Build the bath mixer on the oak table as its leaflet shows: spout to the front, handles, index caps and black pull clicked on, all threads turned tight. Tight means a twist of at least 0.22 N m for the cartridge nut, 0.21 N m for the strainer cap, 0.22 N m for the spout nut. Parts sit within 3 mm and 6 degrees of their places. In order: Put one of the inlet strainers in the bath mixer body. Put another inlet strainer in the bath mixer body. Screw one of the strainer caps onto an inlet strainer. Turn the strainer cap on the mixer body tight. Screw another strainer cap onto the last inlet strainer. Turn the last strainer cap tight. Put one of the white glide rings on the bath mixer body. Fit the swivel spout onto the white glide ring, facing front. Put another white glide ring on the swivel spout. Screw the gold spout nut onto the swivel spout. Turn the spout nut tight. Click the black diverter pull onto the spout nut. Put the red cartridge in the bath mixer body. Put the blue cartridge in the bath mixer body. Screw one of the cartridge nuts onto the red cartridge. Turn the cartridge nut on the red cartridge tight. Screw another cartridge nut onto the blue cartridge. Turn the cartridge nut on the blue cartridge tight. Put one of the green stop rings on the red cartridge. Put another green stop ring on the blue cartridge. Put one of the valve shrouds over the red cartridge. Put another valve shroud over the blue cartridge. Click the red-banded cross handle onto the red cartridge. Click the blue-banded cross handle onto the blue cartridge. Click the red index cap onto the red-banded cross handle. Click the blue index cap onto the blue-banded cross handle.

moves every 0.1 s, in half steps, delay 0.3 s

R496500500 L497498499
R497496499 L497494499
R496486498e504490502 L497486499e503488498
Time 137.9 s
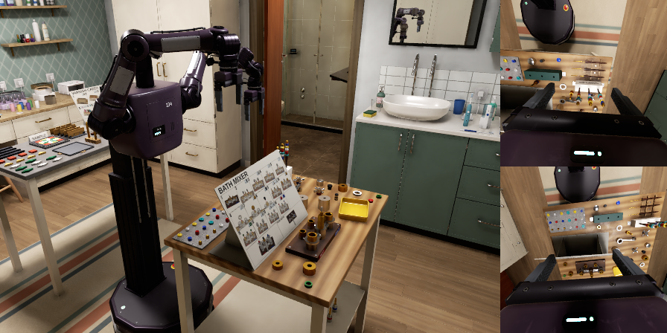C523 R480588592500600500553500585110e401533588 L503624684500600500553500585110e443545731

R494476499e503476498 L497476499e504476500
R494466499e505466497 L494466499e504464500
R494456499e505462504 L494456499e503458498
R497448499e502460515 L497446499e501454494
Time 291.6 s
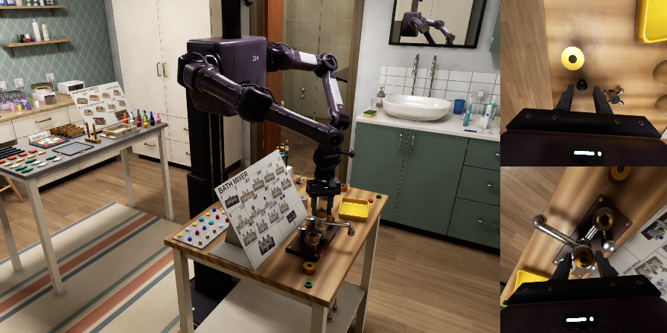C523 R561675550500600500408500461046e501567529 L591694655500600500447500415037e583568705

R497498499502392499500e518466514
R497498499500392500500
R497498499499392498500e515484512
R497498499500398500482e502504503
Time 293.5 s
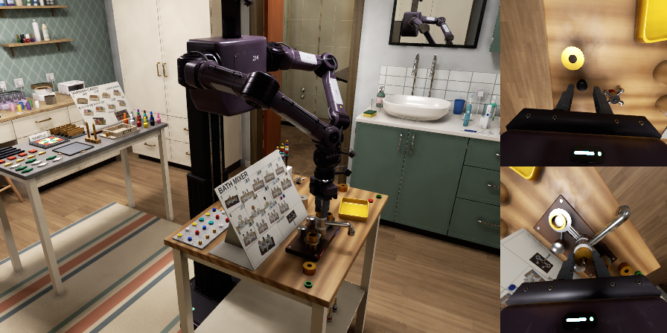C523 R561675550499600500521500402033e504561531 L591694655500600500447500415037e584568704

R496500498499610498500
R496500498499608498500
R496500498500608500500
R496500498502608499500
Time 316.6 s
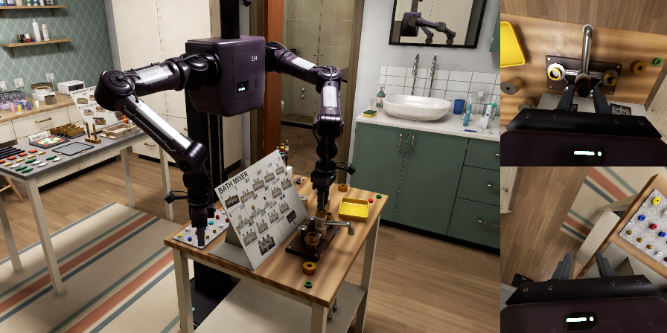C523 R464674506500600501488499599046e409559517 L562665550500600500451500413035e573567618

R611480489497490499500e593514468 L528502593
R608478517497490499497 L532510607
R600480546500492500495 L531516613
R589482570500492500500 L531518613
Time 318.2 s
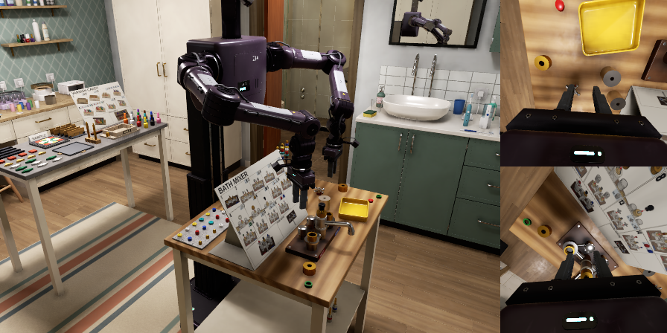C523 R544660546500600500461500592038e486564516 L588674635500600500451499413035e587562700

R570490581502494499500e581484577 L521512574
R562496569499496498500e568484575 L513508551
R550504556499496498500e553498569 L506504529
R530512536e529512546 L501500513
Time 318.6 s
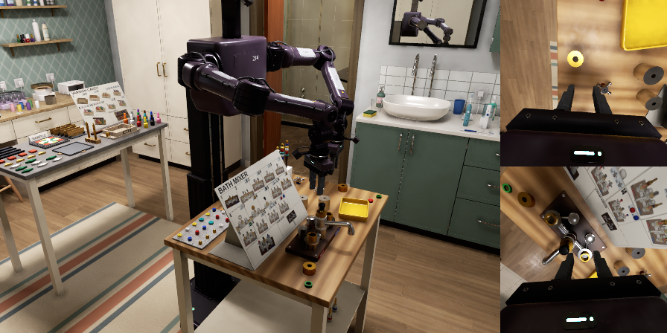C523 R561657565499600500456499590038e505561531 L594678657500600499451499413035e579559714

R512514516e514514526 L497498502502500499500
R500510504e506510513
Re505502508 L496496498
R497500499 L498498501
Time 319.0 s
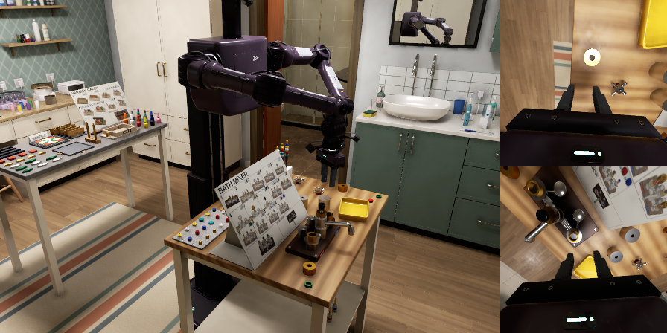C523 R571659576499600500454500589038e512562542 L596679664500600500451499413035e577559716

R498498501
hold
hold
R493498497 L496498498
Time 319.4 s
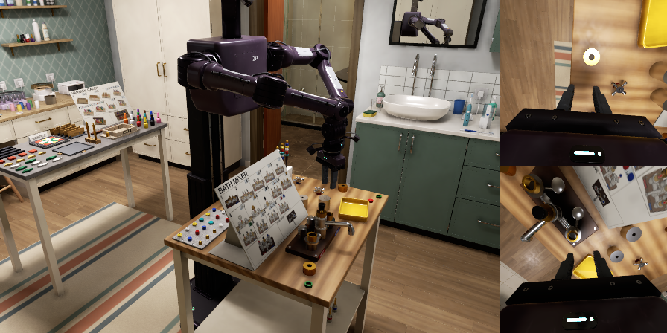C523 R572660576500600500454500589038e512563542 L596679663500600500451500413035e577559716

R492498495 L494498494
hold
hold
hold
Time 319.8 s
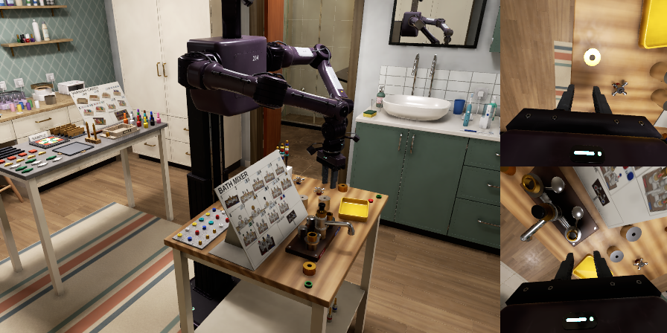C523 R571660576500600500454500589038e512563542 L596679663500600500451500413035e578559715

hold
B497500508
B492499525
B487498540
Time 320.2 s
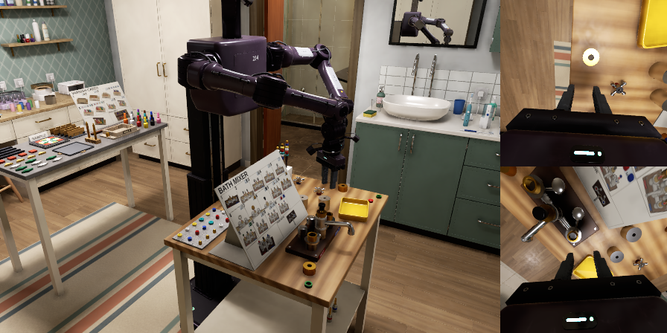C523 R571660576500600500454500589038e512563542 L596679663500600500451500413035e578559715

B484498545
B486499538
B492500522
B495499510
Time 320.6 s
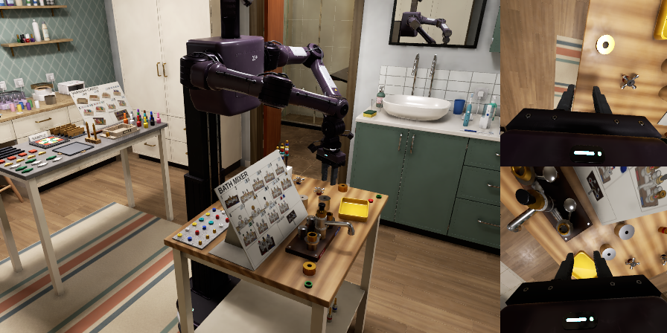C523 R573660589500600500445500584038e517562549 L588679678500600500460500408035e564559729

B489497515
B478493531
B467489547
B459487558
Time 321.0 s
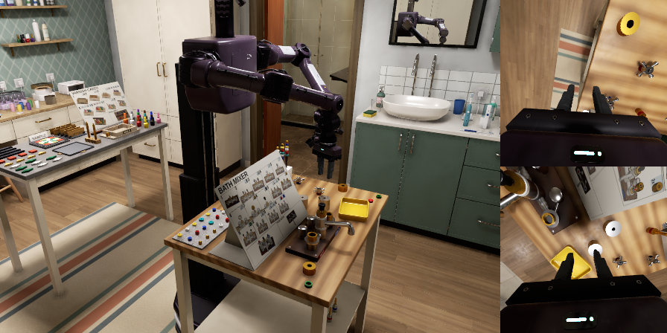C523 R572660597499600500440500580038e518563554 L582679686500600500466500406035e555559736

B453485565
B451484567
B453485566
B458486560
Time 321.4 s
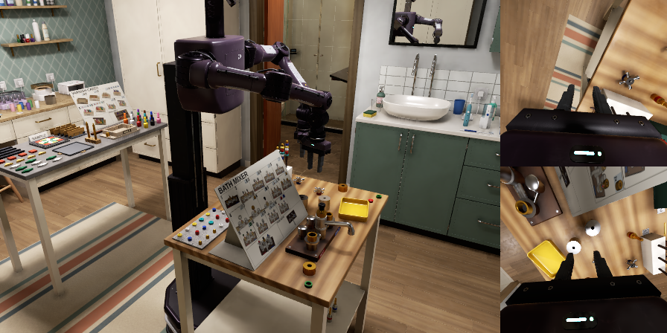C523 R561660617500600500429500571038e516562563 L558679707500600500480500402035e530559749

B465488550
B474491537
L500498500 B484495523
hold
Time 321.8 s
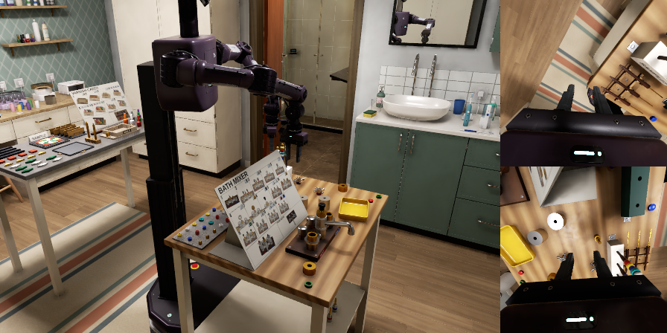C523 R541660641500600500416500554038e507563582 L519679728500600500501500400035e478559765

hold
hold
hold
hold
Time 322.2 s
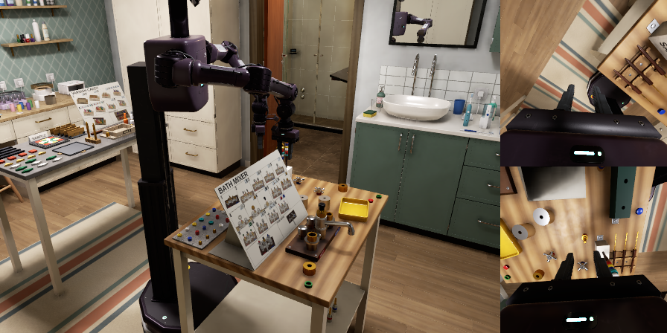C523 R537660645500600500414500551038e505563585 L511679732500600500505500400035e468559767

hold
hold
hold
hold
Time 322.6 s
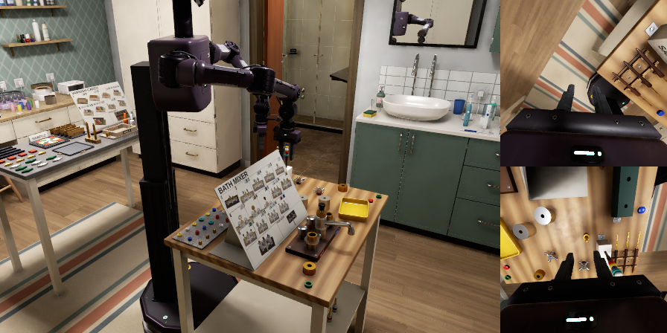C523 R537660645500600500414500551038e505563585 L512679732500600500505500400035e468559767

hold
R494512499500498500500
R491526501500496500500
R489546502500492500500
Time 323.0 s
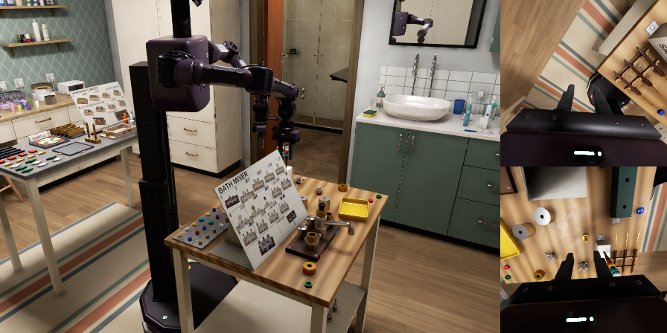C523 R537660645500600500414500551038e505563585 L512679732500600500505500400035e468559767

R490564504502490499500
R494570501502490499500
R496564500500490500500
R496548498
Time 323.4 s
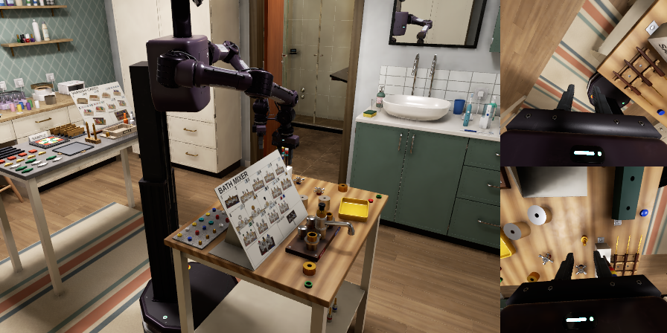C523 R536668646500600500412500547038e505566586 L511679732500600500505500400035e468559767

R496528498
R496512498
hold
hold
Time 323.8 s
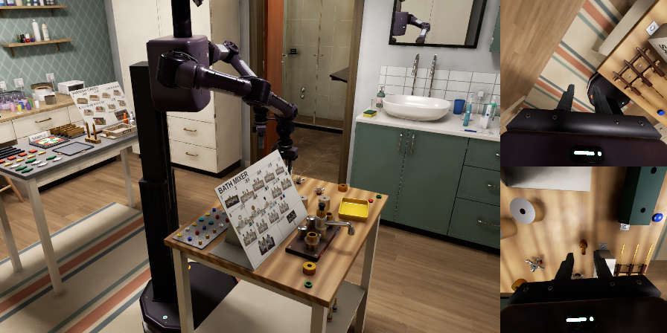C523 R535681646499600500409500542038e502575591 L512679732500600500505500400035e468559767

hold
hold
R499510498
R499522498
R496534498
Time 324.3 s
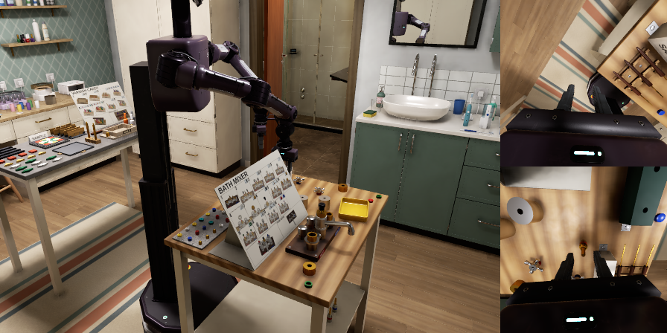C523 R535682646500600500409500542038e502575591 L511679732500600500505500400035e468559767

R499542498
R499548498
R499544498501498497500
R497534499
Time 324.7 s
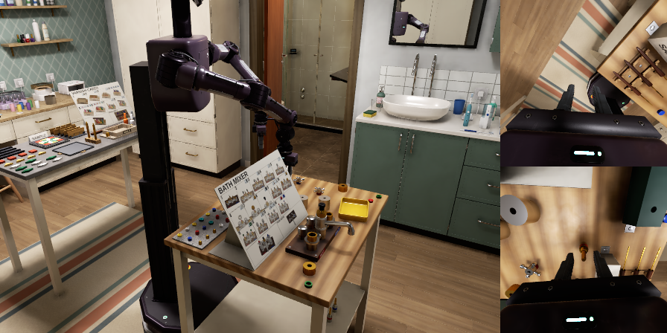C523 R536688646499600500409500542038e501578593 L511679732500600500505500400035e468559767

R497522499500500500500
R498510497
hold
hold
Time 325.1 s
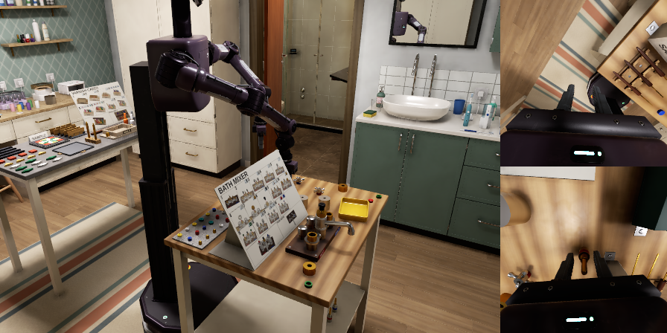C523 R536698647500600500409500541038e497585600 L511679732500600500505500400035e468559767

R497498499500500500479
hold
hold
hold
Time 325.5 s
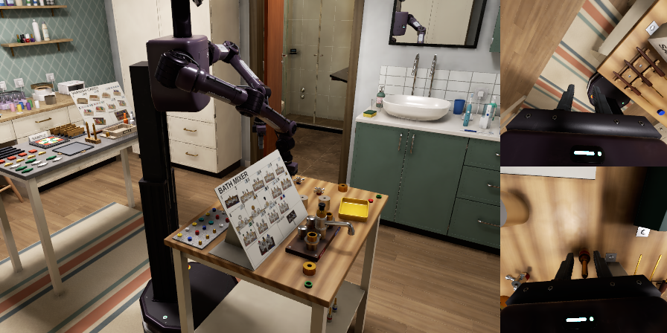C523 R536698647500600500409500541038e497585600 L511679732500600500505500400035e468559767

hold
hold
hold
R497498495502500499495
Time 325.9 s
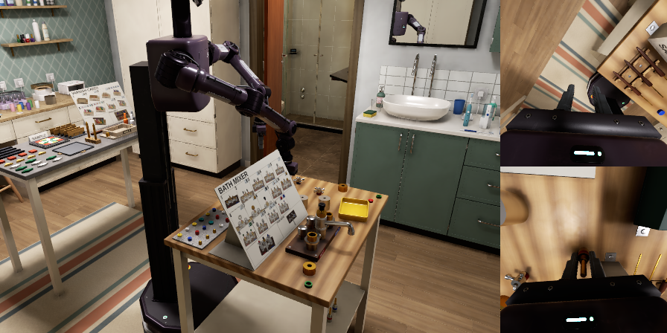C523 R536698647500600500409500541021e497585600 L511679732500600500505500400035e468559767

hold
R496498498
hold
hold
hold
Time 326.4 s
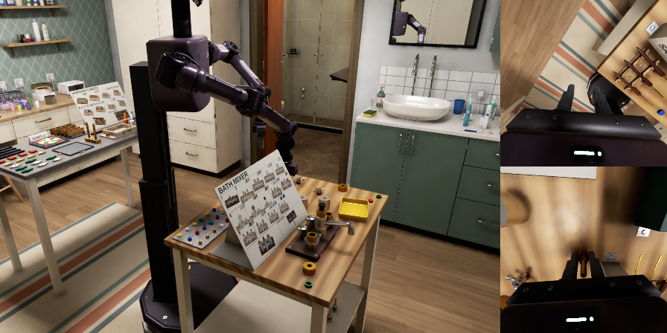C523 R536698646500600500409500541021e497585599 L511679732500600500505500400035e468559767

hold
R494498499500500500500
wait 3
R496482498
R496464498e514474489
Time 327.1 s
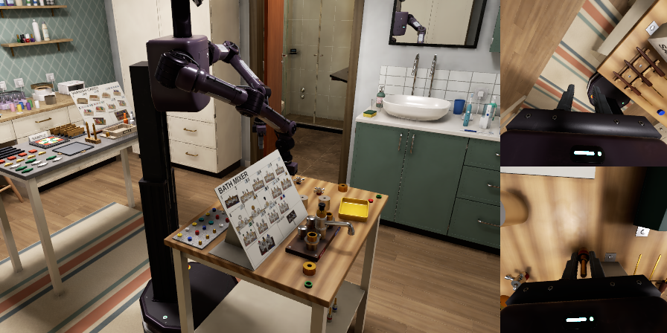C523 R536698647500600500409500541021e497585599 L511679732500600500505500400035e468559767

R498440497e522458482
R498418497
R501398494
R503390493
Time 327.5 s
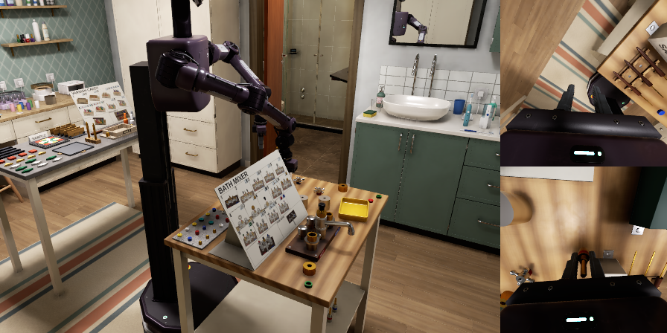C523 R536691647500600500409500541021e500580596 L512679732500600500505500400035e468559767

R510400486
R518422479
R526454470
R531480455e504480483
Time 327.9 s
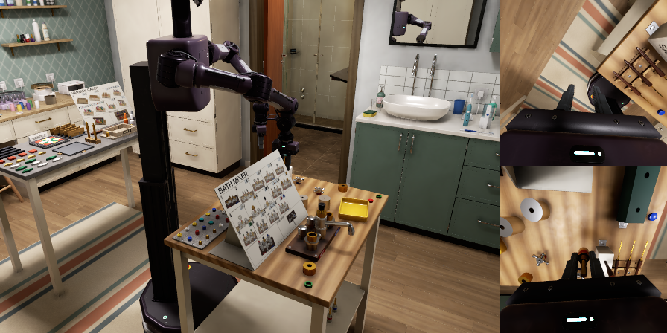C523 R537671646500600500409500541021e504570588 L512679732500600500505500400035e468559767

R528494428e501482464
R522498403e498488440
R514500387500498500500
R507500380
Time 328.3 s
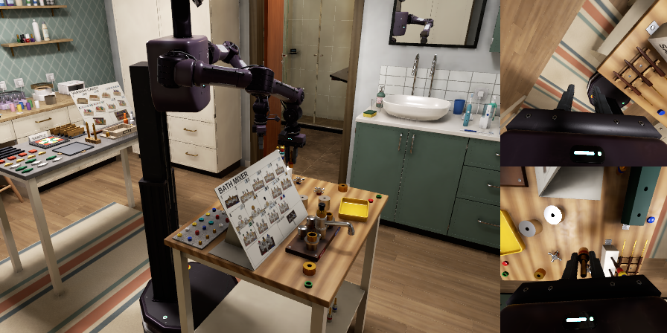C523 R544662635500600500409500541021e505562580 L511679732500600500505500400035e468559767

R505496381
R503498380
R503498380e476484435
R504498382
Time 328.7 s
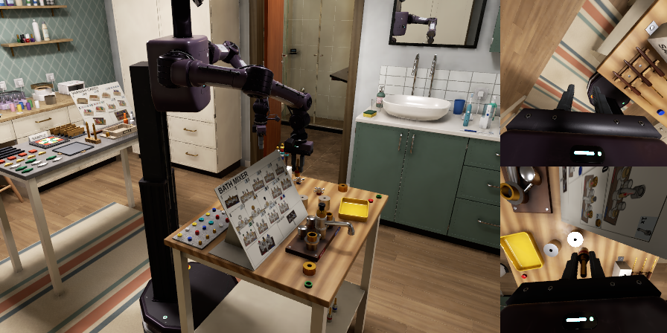C523 R547662610500600500409500541021e502559561 L512679731500600500505500400035e468559767

R504496382
R503498380
R503498380
R502498379
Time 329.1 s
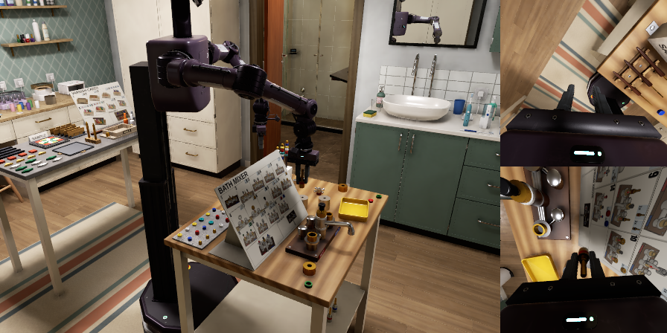C523 R548662583500600500409500541021e495556546 L511679732500600500505500400035e468559767

R503500380499498498500e479494471
R504504382e483496480
R504518389e492508491
R503534399
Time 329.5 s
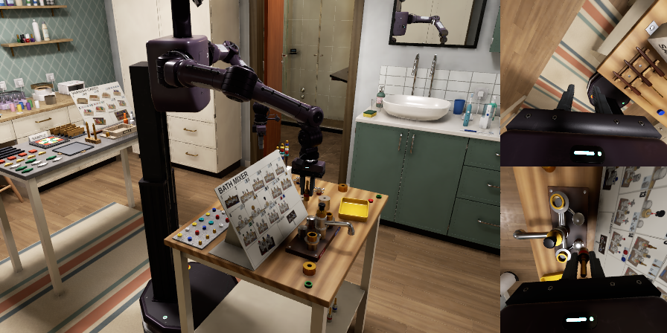C523 R549662556500600500408500540021e488555536 L511679732500600500505500400035e468559767

R501550426
R498558456e512554519
R498548482e510548520
R497532495
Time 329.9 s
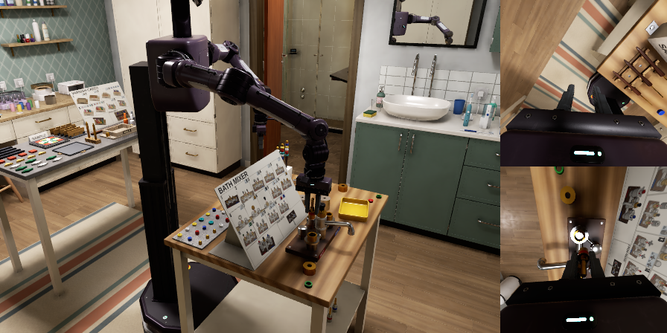C523 R551670535500600500408500540021e487559535 L511679732500600500505500400035e468559767

R497514499
hold
hold
hold
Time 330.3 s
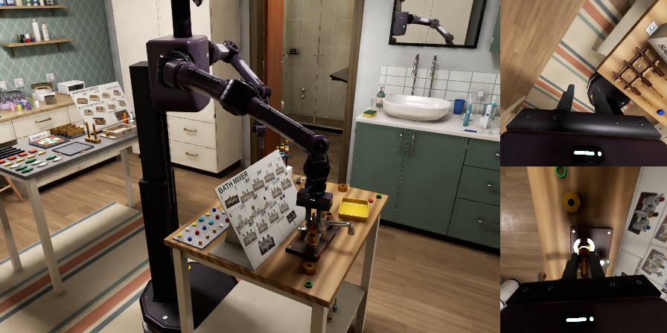C523 R551678532500600500408500540021e488566537 L512679732500600500505500400035e468559767

hold
hold
hold
R498496501
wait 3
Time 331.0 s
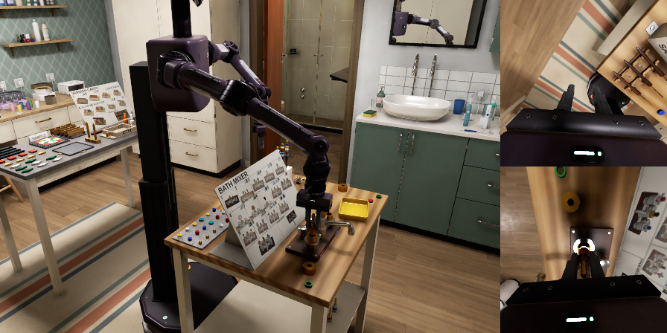C523 R551678532500600500408501540021e488566537 L511679732500600500505500400035e468559767

R498500501
hold
R497502502
R497506499
R497508499
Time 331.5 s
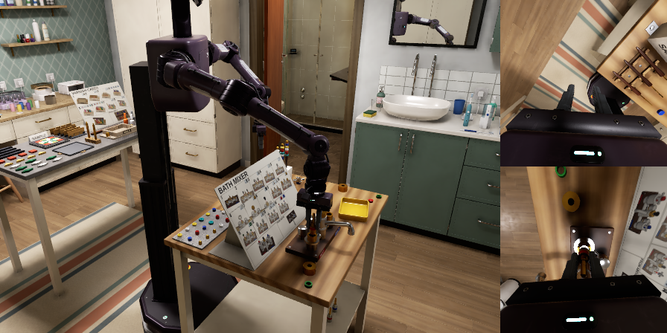C523 R551678533500600500408500540021e488566538 L511679732500600500505500400035e468559767

R497508499
R496508500
R497508499
R497510499
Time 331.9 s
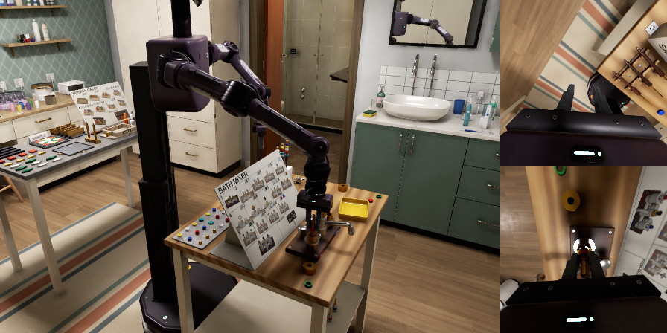C523 R551680533500600500408501540021e488568539 L511679732500600500505500400035e468559767

R497508499
R497508499
R497508499
R497508499
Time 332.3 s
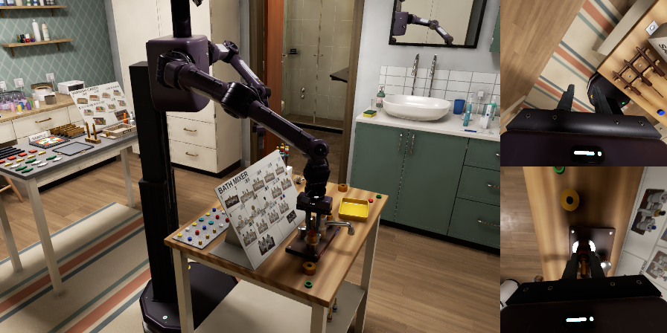C523 R551682533500600500408500540021e489569540 L511679732500600500505500400035e468559767

R497506499
R497504499
hold
hold
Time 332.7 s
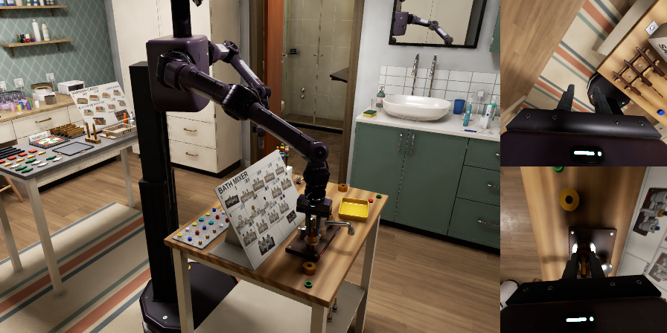C523 R551684533500600500408500540021e489571541 L511679732500600500505500400035e468559767

R497500499500500500513 L495498484500494500500
L493498467500484500500
L493496443500470500500
L491496421500454500500
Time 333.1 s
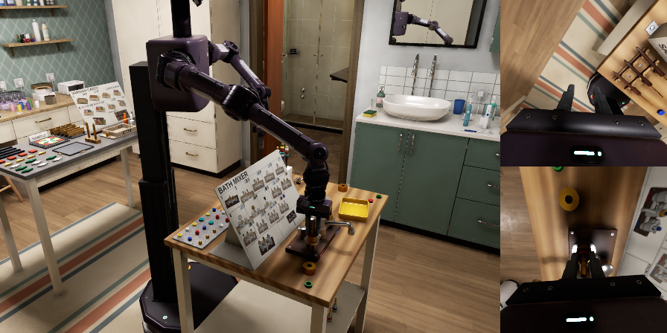C523 R551685533500600500408500540021e489571541 L511679731500600500505500400035e468559767

L489496403500436500500
R497498499 L484496392500422500500
R497484499 L485496389500414500500
R494468499 L484496392500410500500e572532445
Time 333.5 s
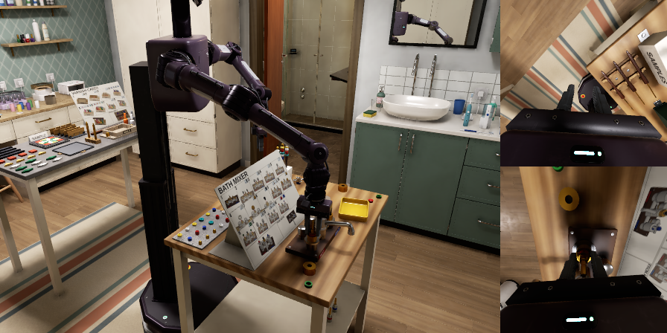C523 R551685533500600500408500540034e489571541 L510678717500600500534500406035e476562763

R493446500 L485496394500408500500e571534436
R488428496 L486496395500406500500e563540432
R470416486 L485496394500406500500e559544425
R448416474 L485496394500408500500
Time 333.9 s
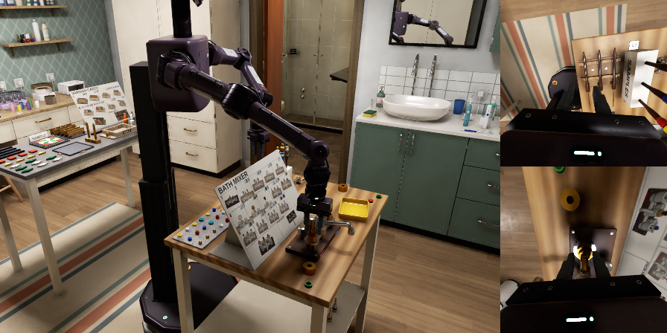C523 R551680532500600499408500540034e488566537 L507678693500600500584500446035e491569752

R427426463 L484496387500412500500
R414440457 L483496386500418500500
R407452454e417470451 L483496386500430500500e540532390
R405460454 L485496386500448500500e547500379
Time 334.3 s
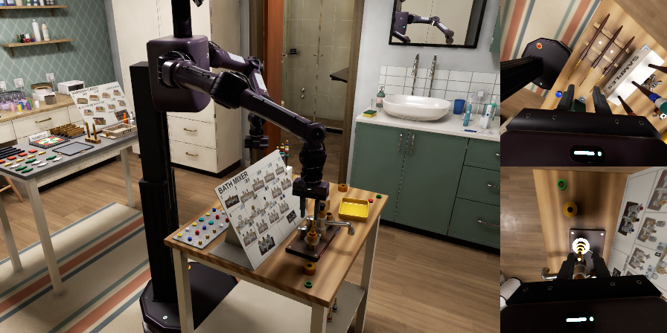C523 R544662528501600499408501540034e475554523 L504677669500600500599500513035e503580734

R402462457 L486496388500470500500e541488373
R401462463 L485496389e526488375
R399462474 L485498389e512488377
R393460484 L485500394e497496386
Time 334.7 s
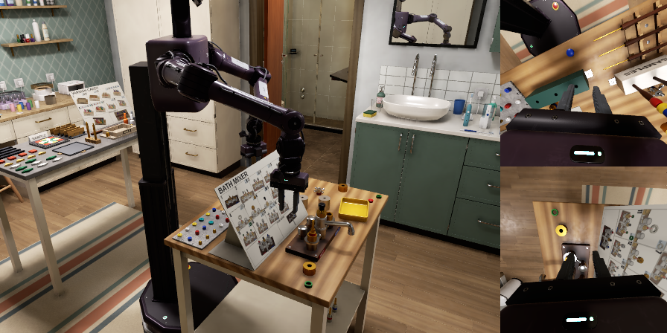C523 R523652518501600500408501540034e452550512 L501677643500600500583500556035e512583708

R392460497501500502500 L486508410e485508405
R397462506 L489514429
R418470512e423520508 L494514461
R439478515e446494508 L497512488
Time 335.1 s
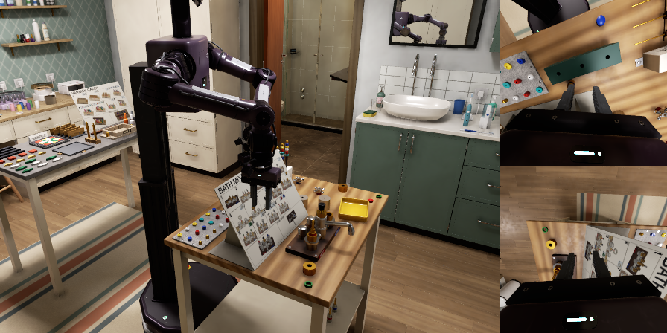C523 R500644512501600500408501540034e426554509 L498677618500600501581500558035e512582683

R446480515e456482509 L500512500
R445478513e451480512 L501510502
R425474516e432472524 L500506500e497504495
R407470521e416460536 L497500499
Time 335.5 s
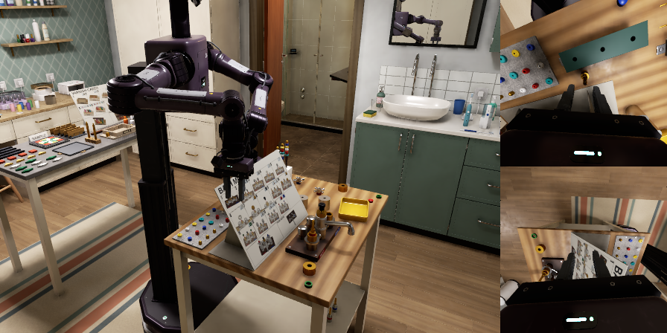C523 R483638514500600500408500540034e410556512 L497680610500600500581500558035e509584678

R410468521e424456541
R427472520e442456539
R453482515e463466528
R475490509e482480516
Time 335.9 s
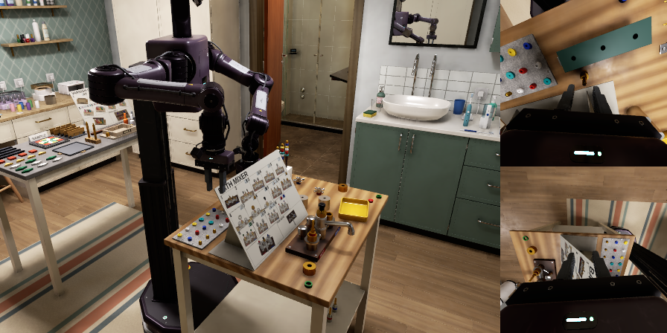C523 R466632517500600500408500540034e392548520 L497682610500600500581500558035e509585677

R489496505e493488507
L498500501
hold
R497498502
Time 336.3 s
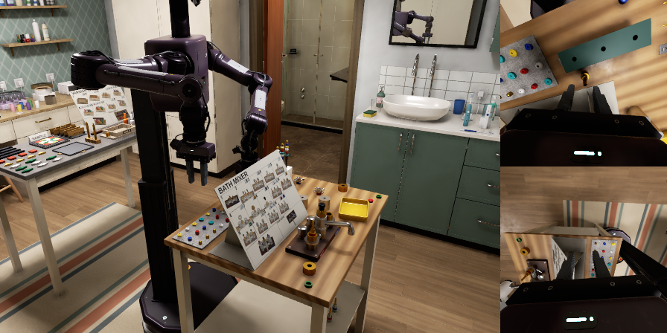C523 R457629520500600500408500540034e386543524 L497681610500600500581500558035e509585677

hold
hold
L499500506
R499498503 L499500506
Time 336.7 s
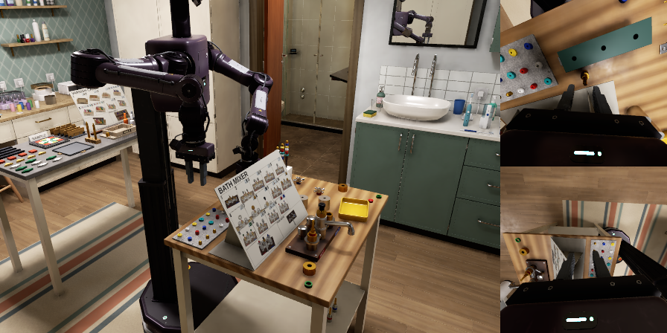C523 R457629519500600500408500540034e386542525 L497682610500600500581500558035e509585677

R498498504
L498498504
hold
hold
